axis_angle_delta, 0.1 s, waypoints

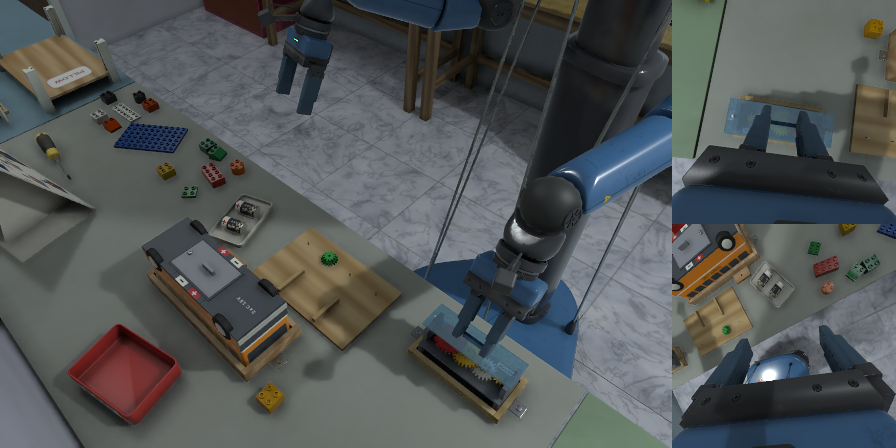R 385 -332 1020, 43 4 -90, -15 -98 -12, 94. L 432 212 903, 52 8 -85, 16 -99 0, 36. Base. Camera 803 420 1568, -38 -57 -73, -81 59 -4

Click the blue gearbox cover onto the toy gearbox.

right position: 0.0 0.0 0.0
left position: 0.0 0.0 -0.5; gripper: 0.0
base: 0.0 0.0 0.0
